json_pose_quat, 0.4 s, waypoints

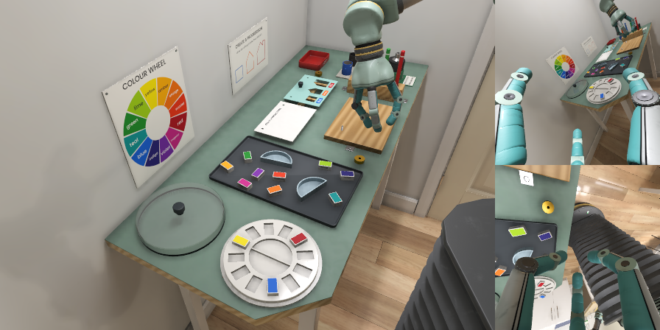R 194 -466 968, -20 36 -91, -59 70 40, 37, tips 0 -27 147, 23 13 146, -23 13 146. L 425 106 1051, 23 -97 -7, -97 -22 -4, 142, tips 0 82 147, 71 -41 147, -71 -41 147. Base. Camera 476 229 1460, 4 -75 -66, -100 0 -6
{"right": {"position": [0.194, -0.466, 0.968], "rotation": [0.034, 0.328, -0.921, -0.206], "gripper": 0.037, "thumb": [0.000, -0.027, 0.147], "index": [0.023, 0.013, 0.146], "middle": [-0.023, 0.013, 0.146]}, "left": {"position": [0.425, 0.106, 1.051], "rotation": [0.413, 0.564, -0.466, 0.542], "gripper": 0.142, "thumb": [0.000, 0.082, 0.147], "index": [0.071, -0.041, 0.147], "middle": [-0.071, -0.041, 0.147]}, "base": [0.000, 0.000, 0.000]}

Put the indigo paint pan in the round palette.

{"right": {"position": [0.227, -0.466, 0.915], "rotation": [0.016, 0.554, -0.829, -0.080], "index": [0.023, 0.014, 0.147], "middle": [-0.023, 0.014, 0.147]}, "left": {"rotation": [0.413, 0.565, -0.466, 0.541]}}
